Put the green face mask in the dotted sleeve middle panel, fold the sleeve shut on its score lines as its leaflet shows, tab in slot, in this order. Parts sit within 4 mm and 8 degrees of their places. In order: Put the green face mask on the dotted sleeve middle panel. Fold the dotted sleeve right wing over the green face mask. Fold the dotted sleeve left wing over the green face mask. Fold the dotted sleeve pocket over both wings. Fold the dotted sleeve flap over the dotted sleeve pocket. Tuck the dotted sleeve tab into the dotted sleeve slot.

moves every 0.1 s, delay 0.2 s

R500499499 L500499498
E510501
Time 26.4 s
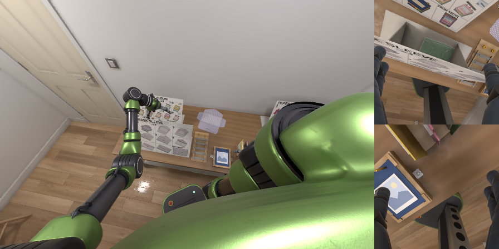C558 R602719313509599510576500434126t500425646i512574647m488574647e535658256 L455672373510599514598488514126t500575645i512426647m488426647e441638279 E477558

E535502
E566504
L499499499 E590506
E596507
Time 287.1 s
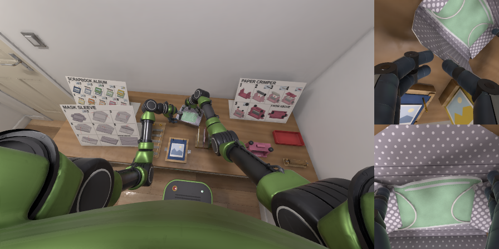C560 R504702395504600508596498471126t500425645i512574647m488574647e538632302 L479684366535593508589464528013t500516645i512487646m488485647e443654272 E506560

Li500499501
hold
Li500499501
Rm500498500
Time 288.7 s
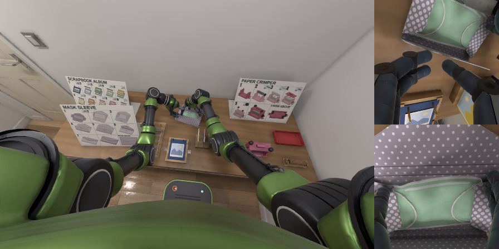C560 R504702395504600508596498471126t500425646i512574647m488574647e538632301 L482685377535593496593465500013t500516645i512486646m488485647e443647292 E506560

hold
L500503499
hold
hold
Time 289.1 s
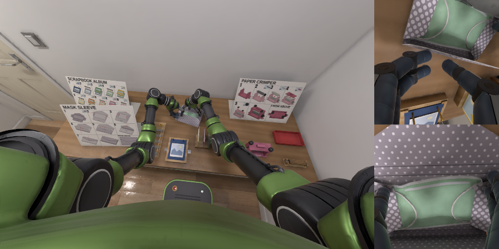C560 R504702395504600508596498471126t500425646i512574647m488574647e538632301 L482688378535593494593464498014t500516645i512485647m488485647e443646295 E506560

hold
hold
R501503498 L505503500501497497500
R501504498m500497500 L510507500503494494500
L514510500504491491500
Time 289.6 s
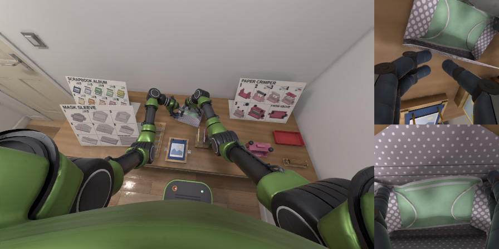C560 R504702395504600508596498471126t500425646i512574647m488574647e538632301 L482689378535593494593465498014t500516645i512485647m488485647e443646295 E506560

R501504497 L515511500504490491500
L515510499503489491500
R501505498 L515509499503488492500
Rm500497502 L515509497503487492500
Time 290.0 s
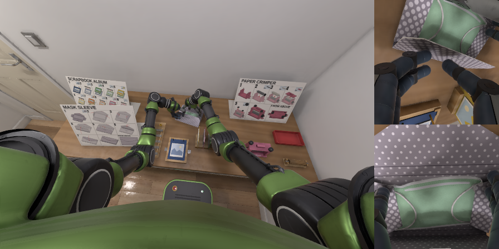C560 R504702395504600508596498471126t500425645i512574647m488574646e538632302 L485691378543590500590457504014t500516645i512485647m488485647e443648291 E506560

L515508497502487492500
L515508498502488493500
L513507499501490494500
Rm500496502 L510505502501493496500
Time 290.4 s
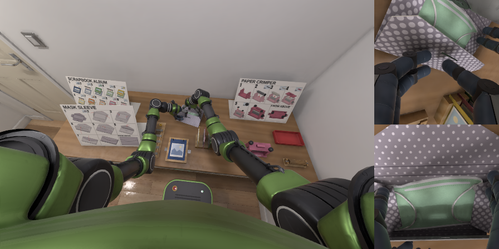C560 R504702395504600508596498471126t500424645i512574647m488575646e538632302 L490694378550586509585449514014t500516645i512485647m488485647e444651284 E506560

L506504502
Rt500501500 Li500501500
L502501501
hold
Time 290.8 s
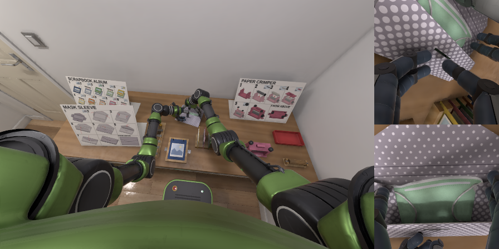C560 R504702395504600508596498471126t500424645i512574647m488575646e538632302 L494696379553583514581445522014t500516645i512485646m488485647e444652281 E506560

Rm500495502 Li500499501
hold
Rt500502501
L501501501i500498501
L502502502
L502502504
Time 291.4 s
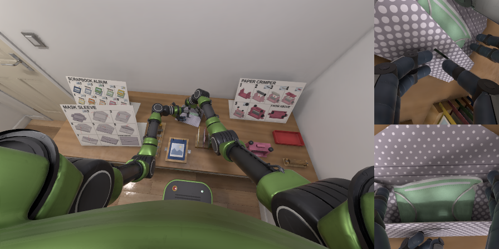C560 R504702395505600508596498471126t500424645i512574647m488575646e538632303 L494696379553583515580445522013t500516645i512486646m488485647e444652281 E506560

R501505497m500494502 L502503505i500497501
Rt500502501 L502503505
L501504504i500496502
L501504504i500495503
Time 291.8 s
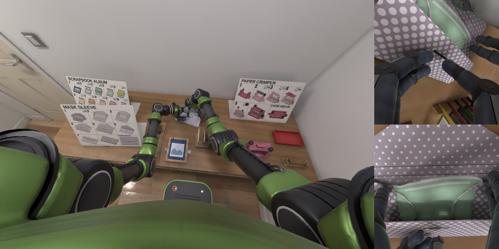C560 R504702396505600508596498471126t500424645i512574647m488574647e538632303 L494696380554583515580444522013t500516645i512487645m488485647e444652282 E506560

L502504504i500494503
L502504504i500493504
Li500492504
Rt500502501 Li500491504
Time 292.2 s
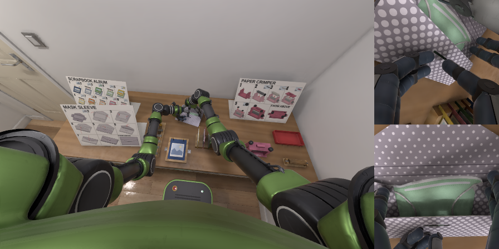C560 R504702396505600509596498471126t500425645i512574647m488574647e538632303 L494697381554583515580444522012t500516645i512488645m488485647e444652283 E506560

hold
Li500490504
Rt500502501 Li500489504
L501502502i500488504
L501500500i500488505
L500498497i500487505
L499497493500497500500
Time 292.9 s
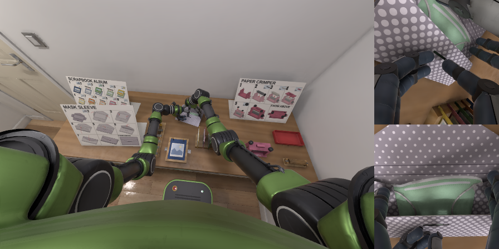C560 R504702396505600509596498471126t500425646i512574647m488574647e538632303 L494697381554583515580444522012t500516645i512488645m488485647e445651283 E506560

Rm500494502 L499498489500494500500i500487504
L499498489500494500500
L500499493i500491502
Li500494501
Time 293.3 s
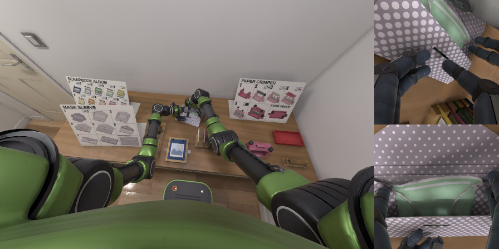C560 R504702395504600508596498471126t500425646i512574647m488574646e538632302 L494696379553583517579444525015t500516645i512482649m488485647e444652280 E506560

Li500497500
Li500499499
Li500500499
Li500502499
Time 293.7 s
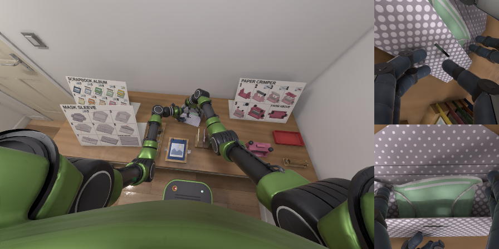C560 R504702395504600508596498471126t500425646i512574647m488574646e538632302 L494696378553583518579444526017t500516645i512478649m488485647e444653277 E506560

Li500503499
Li500504499
Li500504499
Rm500494503 L501500499500498500500t500505500i500499499m500495500
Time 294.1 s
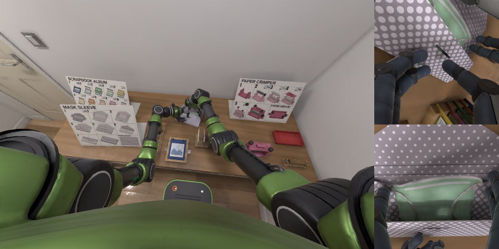C560 R504702395504600508596498471126t500425646i512574647m488574646e538632302 L494696378553583518579444526016t500516645i512480648m488485647e444653277 E506560

L504502495499493501500t500508500i500493499m500492500
L507503491499486502500i500492500
R501506497 L509505487498481503500i500492500
L510505486498479503500i500494501
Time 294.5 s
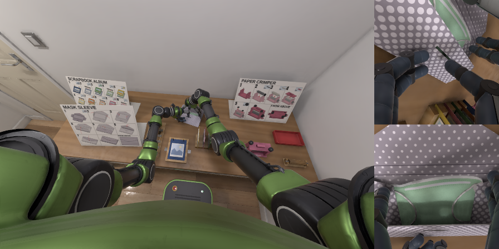C560 R504702395504600508596498471126t500425646i512574647m488574647e538632302 L494696377551584520578445530024t500521645i512480646m488480647e444654276 E506560

Rt500501500m500493502 L510505486498479504500
L510506487497479505500
L510507489496480506500
L509507491495482506500i500499500
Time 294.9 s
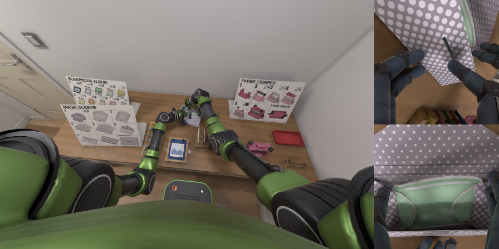C560 R504702395505600508596498471126t500425645i512574647m488574647e538632303 L497698373542586528571449549031t500524645i512475646m488477647e445656265 E506560

L507506493498486503500i500502500
L504506494501490500500i500503500
Li500503500
hold
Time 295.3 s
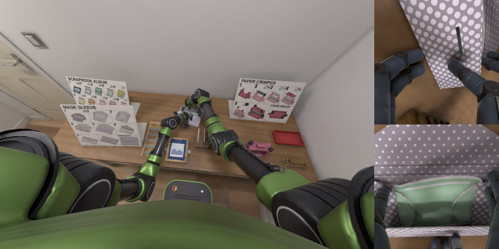C560 R504702395505600508596498471126t500425645i512574647m488574647e538632303 L499700371532589531563455563031t500524645i512474647m488477647e445656260 E506560

hold
Rt500502501
hold
hold
hold
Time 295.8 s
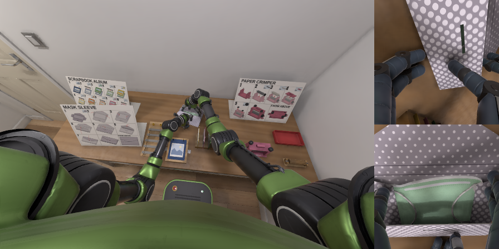C560 R504702395505600508596498471126t500425645i512574647m488574647e538632303 L500701370532589534560454565030t500524645i512477647m488477647e444657258 E506560

hold
L500501500
hold
hold
Rt500502501
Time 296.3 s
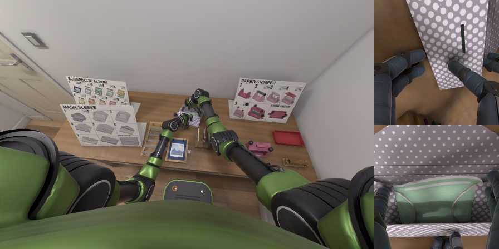C560 R504702395505600508596498471126t500425645i512574647m488574647e538632303 L499701370532589534560454565030t500524645i512477647m488477647e444657258 E506560

hold
hold
R501507497 L501501501
L501502502
R501508497 L502502503499500501500
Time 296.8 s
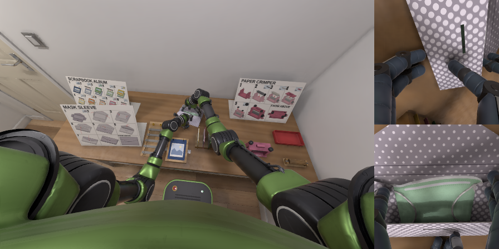C560 R504702396505600508596498471126t500425645i512574647m488574647e538632303 L499701370532589534560454565030t500524645i512477647m488477647e444657258 E506560

L502503503498500502500m500499500
L502504504497500503500
L502504504497500503500
L502504504497500503500
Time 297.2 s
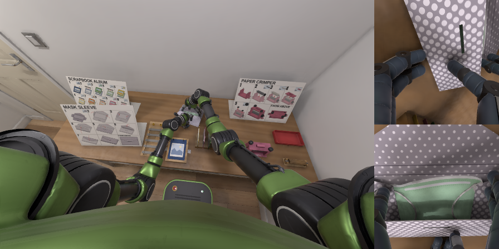C560 R504702396505600509596498471126t500425645i512574647m488574647e538632303 L500701371531589533561455565028t500523645i512477646m488477646e445657259 E506560

L502504504497500503500t500502501
L502504504496500503500t500503502
L501504504496500503500t500504502
L501504504496500504500t500505502i500502500
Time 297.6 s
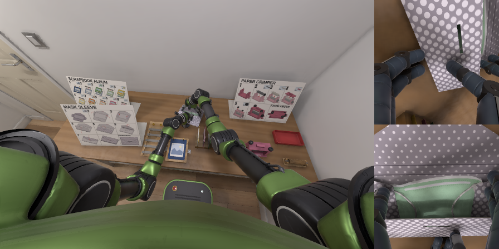C560 R504702396505600509596498471126t500425645i512574647m488574647e538631304 L500701372528591531562458566028t500521644i512476647m488477646e445656262 E506560

L501504504496500504500t500506503
L501504504t500507503i500503500
Lt500508503
Rm500494502 Lt500510503i500504499
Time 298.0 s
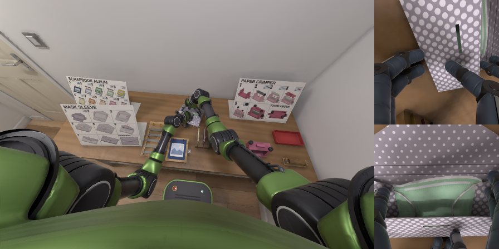C560 R504702396505600509596498471126t500425645i512574647m488574647e538631304 L501701373526593527564462567027t500520644i512475647m488477646e446656264 E506560

hold
Lt500511503i500504499
Lt500512503i500504499
L500504502t500513503i500504499
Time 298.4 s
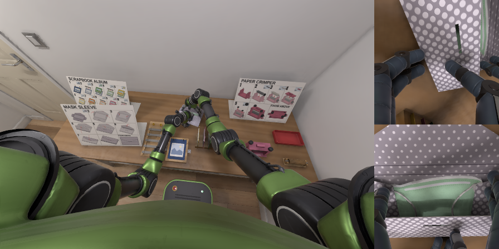C560 R504702396505600509596498471126t500425645i512574647m488574647e538631304 L501701373525593527564463568027t500520645i512476647m488477646e447656265 E506560

L500502499
L499501497t500511502
L499500496
L499499496t500505501
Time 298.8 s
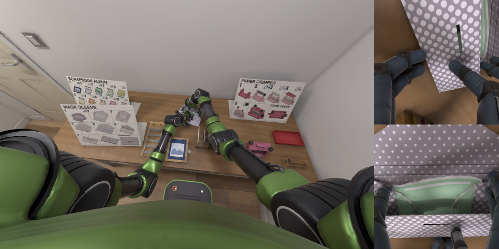C560 R504702396505600509596498471126t500425645i512574647m488574646e538631304 L500701373525593527564464568032t500527646i512478646m488477646e447656265 E506560

Rt500502502 Lt500500499i500500501
L500499498t500491498i500501500m500503500
Lt500487496i500504499m500505499
Rt500503501 Lt500486496i500505498m500507498
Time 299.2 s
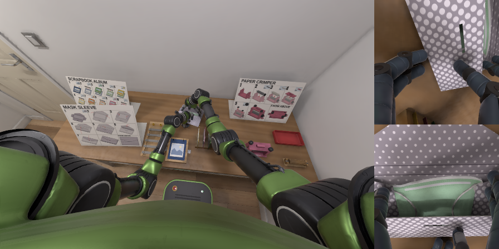C560 R504702396505600508596498471126t500424646i512574647m488574646e538632303 L500701371525593526564464568036t500532647i512479646m488477646e446656263 E506560

Rm500494503 Lt500499500i500497500m500498500
Rt500503500 Li500495501
Lt500506502
Lt500505502
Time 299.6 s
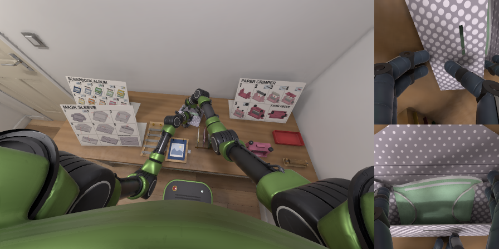C560 R504702396505600508596498471126t500425646i512574647m488574646e538632303 L500701371524593526564464568022t500520644i512481645m488481646e446656263 E506560

hold
Rm500493502
L499500500499499499500t500511500i500492500m500492500
L495500501498498497500t500513500i500491500m500491500
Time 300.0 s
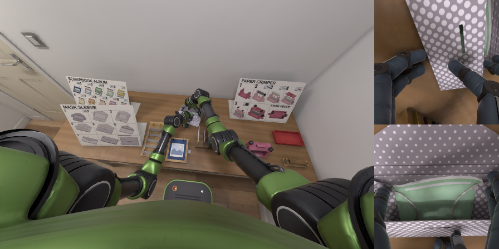C560 R504702396505600508596498471126t500425645i512574647m488575647e538632303 L500700371524593526564464568030t500525646i512477646m488477646e446656263 E506560

L491499502497497496500t500513500
R501507496m500493503 L488499503497496495500t500508500
L488499504497496494500
Rm500492503 L487499504496496494500t500501500
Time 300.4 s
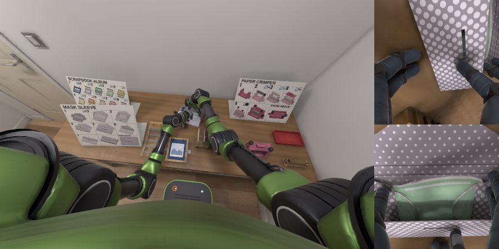C560 R504702396505600508596498471126t500425645i512574647m488574646e538632303 L498700371527593525561464570051t500537646i512469646m488469646e446656263 E506560

L489499504497497495500t500499500
L493499504498498497500t500497499
Rt500503502 L498499503t500496499
L501499503
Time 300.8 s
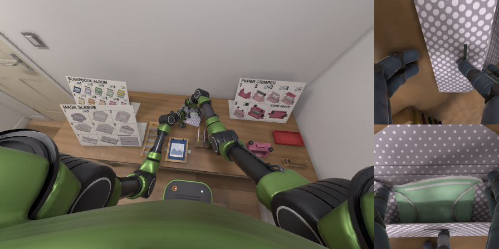C560 R504702396505600508596498471126t500425645i512574647m488574647e538632303 L494700372532592523556463574052t500538646i512469646m488468646e445656263 E506560

L501499503t500497500
L501499502
Lt500498501
Rt500504501
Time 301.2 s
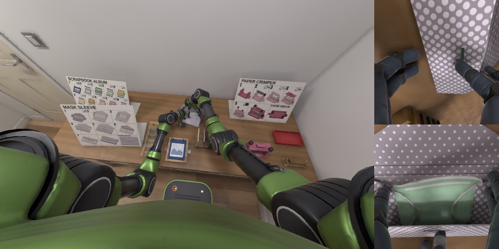C560 R504702396505600509596498471126t500425646i512574647m488574647e538632303 L494700374532592522555463574048t500533645i512469646m488468646e445656264 E506560

hold
hold
hold
hold
